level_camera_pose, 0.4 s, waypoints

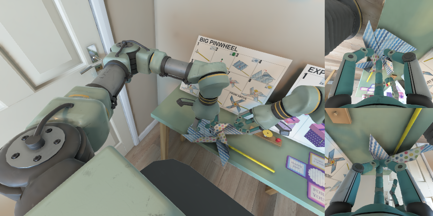R 318 499 342, -40 88 25, -84 -25 -49, 0, tips 0 -6 147, 7 5 146, -6 5 148. L 157 482 334, 8 100 2, -25 0 97, 27, tips 0 22 146, 19 -11 147, -19 -10 146. Base. Camera 578, 0 75 66, 100 0 0
R580625336460588525416475451000t500500500i500500500m500500500 L539621334508600502475500597027t500500500i500500500m500500500 B500500500

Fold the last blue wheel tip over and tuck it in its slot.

R580626336460588524417476450000t500503498i497498498m506497497 L533621340514599500547494588028t500501500i500500501
